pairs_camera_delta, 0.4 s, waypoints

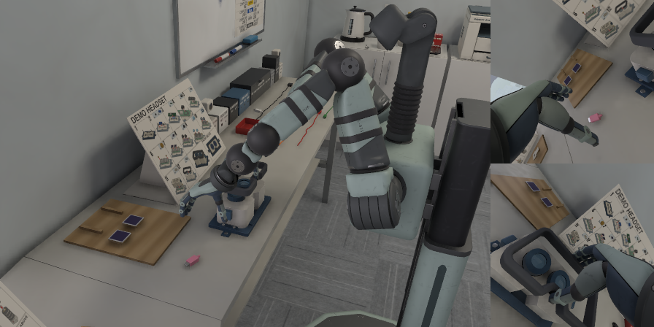R -9 30 1289, -3 88 47, -94 -19 30, 73, tips 12 -4 104, 17 82 105, 3 82 105, -11 82 102. L -97 123 1085, -2 89 46, 93 19 -31, 81, tips 13 10 103, 18 -89 104, 3 -89 105, -11 -90 102. Base. Camera 752, 3 -88 -47

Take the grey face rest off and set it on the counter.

R: position x=+35 y=-40 z=+79 rotation rx=-0.1 ry=+0.5 rz=+0.3 grip=-15 thumb thumb_x=+0 thumb_y=+20 thumb_z=+1 index index_x=+0 index_y=-11 index_z=+1 middle middle_x=+0 middle_y=-6 middle_z=+0 ring ring_x=+0 ring_y=-5 ring_z=+1 | L: position x=+11 y=-39 z=+84 rotation rx=+0.4 ry=+0.4 rz=+0.4 | base forward=+0 left=+1 turn_left=+0.0
